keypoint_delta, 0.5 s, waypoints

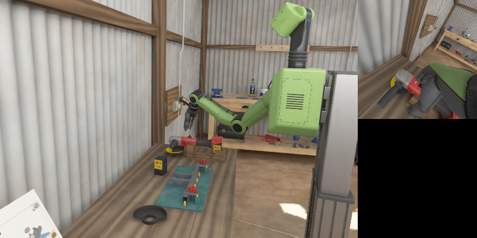R 51 406 1651, -21 97 -10, 3 11 99, 70, tips 15 5 124, 21 90 125, 4 89 125, -12 90 122. Base. Camera 1405, 0 21 98, 100 -2 0

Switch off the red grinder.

R537469458498502510504498500t500500500i500500500m500501500r500500500 B500500500
